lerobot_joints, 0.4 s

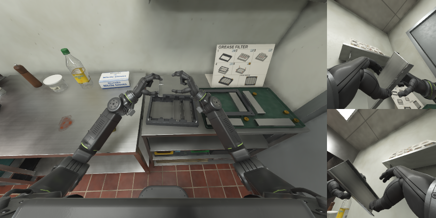R joints 22 24 -21 100 137 -30 -67, 548 -51 255, 30 94 -14, 42 0 91, 60, tips 13 3 105, 20 75 105, 6 76 105, -8 34 55, -18 33 50. L joints 22 27 -27 108 127 -22 -58, 521 20 261, 29 -93 -23, -43 9 -90, 45, tips 12 -11 105, 20 -68 105, 5 -68 105, -8 -35 47, -18 -35 43. Torso joints 787. Base. Head 0 50. Camera 130 0 572, 64 0 -77, 0 -100 0
{"right_j1.pos": 21.5, "right_j2.pos": 23.8, "right_j3.pos": -21.0, "right_j4.pos": 99.7, "right_j5.pos": 136.9, "right_j6.pos": -29.9, "right_j7.pos": -67.3, "right_grip.pos": 75, "right_thumb_x.pos": 12.9, "right_thumb_y.pos": 2.8, "right_thumb_z.pos": 104.5, "right_index_x.pos": 20.1, "right_index_y.pos": 75.5, "right_index_z.pos": 105.3, "right_middle_x.pos": 5.5, "right_middle_y.pos": 75.5, "right_middle_z.pos": 105.5, "right_ring_x.pos": -8.0, "right_ring_y.pos": 33.8, "right_ring_z.pos": 55.1, "right_little_x.pos": -17.9, "right_little_y.pos": 32.8, "right_little_z.pos": 49.8, "left_j1.pos": 22.2, "left_j2.pos": 27.4, "left_j3.pos": -26.9, "left_j4.pos": 107.8, "left_j5.pos": 127.3, "left_j6.pos": -22.3, "left_j7.pos": -58.0, "left_grip.pos": 55, "left_thumb_x.pos": 12.3, "left_thumb_y.pos": -10.6, "left_thumb_z.pos": 104.5, "left_index_x.pos": 19.5, "left_index_y.pos": -67.7, "left_index_z.pos": 104.9, "left_middle_x.pos": 5.3, "left_middle_y.pos": -67.8, "left_middle_z.pos": 105.1, "left_ring_x.pos": -8.1, "left_ring_y.pos": -35.2, "left_ring_z.pos": 47.2, "left_little_x.pos": -18.4, "left_little_y.pos": -34.8, "left_little_z.pos": 43.1, "t1.pos": 786.7, "forward.pos": 0.0, "left.pos": 0.0, "turn_left.pos": 0.0, "pan.pos": 0.0, "tilt.pos": 50.4}

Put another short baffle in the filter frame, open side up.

{"right_j1.pos": 21.5, "right_j2.pos": 23.7, "right_j3.pos": -21.0, "right_j4.pos": 99.7, "right_j5.pos": 137.0, "right_j6.pos": -30.0, "right_j7.pos": -67.4, "right_grip.pos": 75, "right_thumb_x.pos": 13.0, "right_thumb_y.pos": 2.6, "right_thumb_z.pos": 104.5, "right_index_x.pos": 20.1, "right_index_y.pos": 75.0, "right_index_z.pos": 105.2, "right_middle_x.pos": 5.5, "right_middle_y.pos": 75.0, "right_middle_z.pos": 105.5, "right_ring_x.pos": -8.0, "right_ring_y.pos": 33.8, "right_ring_z.pos": 55.2, "right_little_x.pos": -17.6, "right_little_y.pos": 32.9, "right_little_z.pos": 49.2, "left_j1.pos": 20.2, "left_j2.pos": 21.4, "left_j3.pos": -25.9, "left_j4.pos": 107.8, "left_j5.pos": 126.9, "left_j6.pos": -20.7, "left_j7.pos": -60.9, "left_grip.pos": 37, "left_thumb_x.pos": 13.7, "left_thumb_y.pos": -34.5, "left_thumb_z.pos": 99.6, "left_index_x.pos": 18.7, "left_index_y.pos": -56.2, "left_index_z.pos": 103.2, "left_middle_x.pos": 4.5, "left_middle_y.pos": -56.3, "left_middle_z.pos": 102.3, "left_ring_x.pos": -8.1, "left_ring_y.pos": -35.3, "left_ring_z.pos": 47.0, "left_little_x.pos": -18.1, "left_little_y.pos": -34.9, "left_little_z.pos": 43.2, "t1.pos": 786.8, "forward.pos": -0.2, "left.pos": 0.2, "turn_left.pos": 0.0, "pan.pos": 0.1, "tilt.pos": 50.4}
